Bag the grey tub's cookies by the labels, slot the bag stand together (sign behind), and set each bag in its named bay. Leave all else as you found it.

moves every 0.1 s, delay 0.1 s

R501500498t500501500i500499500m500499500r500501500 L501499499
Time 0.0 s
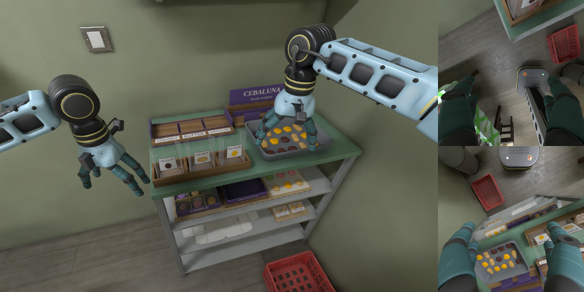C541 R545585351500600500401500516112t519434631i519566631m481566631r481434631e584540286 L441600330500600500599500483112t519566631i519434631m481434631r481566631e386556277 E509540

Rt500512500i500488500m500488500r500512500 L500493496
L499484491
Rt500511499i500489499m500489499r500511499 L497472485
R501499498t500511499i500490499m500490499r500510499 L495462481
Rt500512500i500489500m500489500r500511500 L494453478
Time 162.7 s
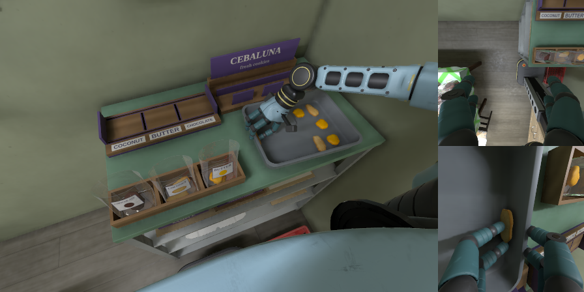C558 R531636347452586486419450468019t519483630i519519630m481516630r481488629e606557304 L404553270500600500594500534112t519566631i519434631m481434631r481566631e380533206 E480557

hold
R497501498505501494500t500502500i500498500m500499500
R495503496509501487500t500500499i500501500m500501500
R493504495511501481500t500499500r500499500
R492505496511501479500
R492503497510501479500i500499500
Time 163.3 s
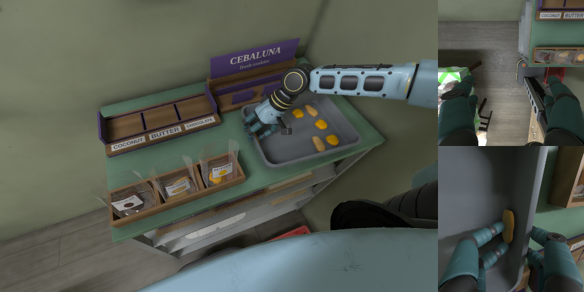C557 R530637346467594496412468465020t519483630i519519630m481516630r481488629e604555306 L404553270500600500594500534112t519566631i519434631m481434631r481566631e380533206 E480557

R493503497509500481500r500499500e479490518 Le500501500
R495500497506500487500
R497497498503500495500t500498501
R498492498502501503500
R499488498502501509500
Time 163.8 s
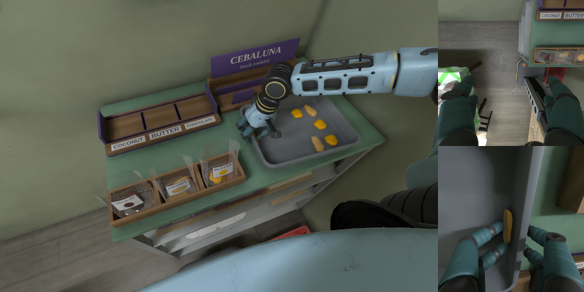C558 R528637345484599503408486463020t519481631i519518630m481517630r481487629e599552310 L404553270500600500594500534112t519566631i519434631m481434631r481566631e381533206 E480557

R499486497501501511500
R498486497499500511500t500501500
R498486498497500511500
R498486499496500511500t500502499
R498487499496500509500
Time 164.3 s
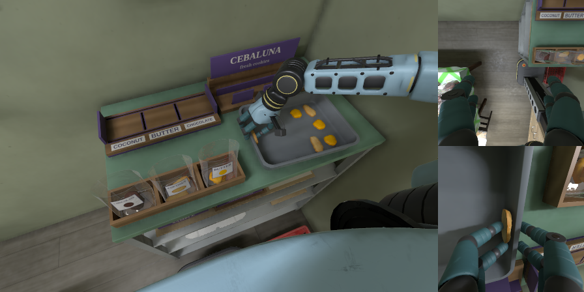C558 R527631345468595502411471465021t519481631i519518630m481517630r481487629e605552305 L404553270500600500594500534112t519566631i519434631m481434631r481566631e380533206 E480557

R497487498497500507500t499500500i500497501m500498501r500500502
R497490497498500505500t500499501
R496493497i500497501m500498501
R496496497i500496500m500496500r500503501
R496498498i500495500m500496500
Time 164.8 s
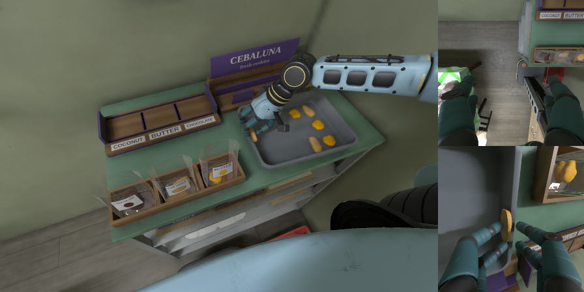C558 R525627344462592500413464466019t519480632i519515631m481514631r481487631e607553303 L404553270500600500594500534112t519566631i519434631m481434631r481566631e380533206 E480557

R497499498i500495500m500496500r500504500
R497499498i500495500m500496500r500505500
Ri500495500m500496500r500505500
Ri500495500m500496500r500505500
R499498499501500498500i500495500m500496500
